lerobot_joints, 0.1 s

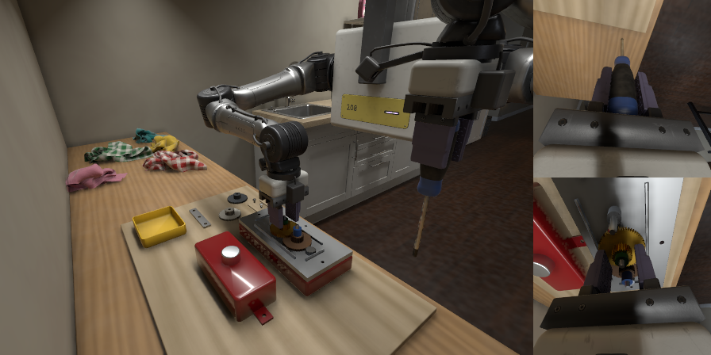R joints 79 13 -94 103 78 -86 3, 429 35 105, 0 0 -100, -100 3 0, 34. L joints 94 65 -75 124 102 -104 149, 407 303 317, 0 0 -100, -100 3 0, 29. Torso joints 384. Base. Camera 761 436 427, -53 -75 -40, -80 59 -3
{"right_j1.pos": 78.8, "right_j2.pos": 13.3, "right_j3.pos": -94.2, "right_j4.pos": 103.4, "right_j5.pos": 77.8, "right_j6.pos": -85.9, "right_j7.pos": 2.6, "right_grip.pos": 36, "left_j1.pos": 94.1, "left_j2.pos": 64.9, "left_j3.pos": -75.2, "left_j4.pos": 123.5, "left_j5.pos": 102.0, "left_j6.pos": -104.3, "left_j7.pos": 148.7, "left_grip.pos": 31, "t1.pos": 384.2, "forward.pos": 0.0, "left.pos": 0.0, "turn_left.pos": 0.0}

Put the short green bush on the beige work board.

{"right_j1.pos": 78.9, "right_j2.pos": 13.3, "right_j3.pos": -94.2, "right_j4.pos": 103.4, "right_j5.pos": 77.8, "right_j6.pos": -86.0, "right_j7.pos": 2.6, "right_grip.pos": 0, "left_j1.pos": 94.1, "left_j2.pos": 64.9, "left_j3.pos": -75.2, "left_j4.pos": 123.5, "left_j5.pos": 102.0, "left_j6.pos": -104.3, "left_j7.pos": 148.7, "left_grip.pos": 0, "t1.pos": 384.2, "forward.pos": 0.0, "left.pos": -0.2, "turn_left.pos": 0.0}
